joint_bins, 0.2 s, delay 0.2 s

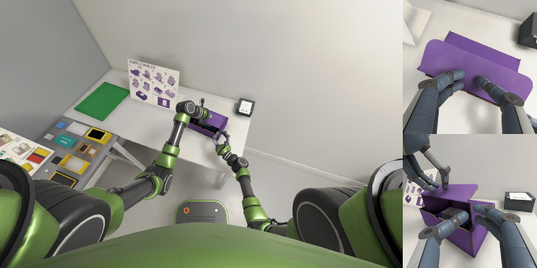R joints -2 -13 82 108 -48 -26, 558 -117 124, 99 11 -3, 11 -99 0, 9, tips 0 -11 142, 12 15 146, -12 15 146. L joints -17 18 86 38 -74 86, 653 -14 171, 49 -9 -87, -17 -99 0, 22, tips 0 21 146, 12 -18 146, -12 -18 146. Torso joints 737. Base. Head 0 60. Camera 100 0 906, 50 0 -87, 0 -100 0

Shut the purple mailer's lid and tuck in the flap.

127 117 153 97 114 169 35 128 127 129 128 128 128 128 128 128 128 128 128 128 128 128 49 128 127 128 128 128 128 128 128 128 128 128 128 128 128 128
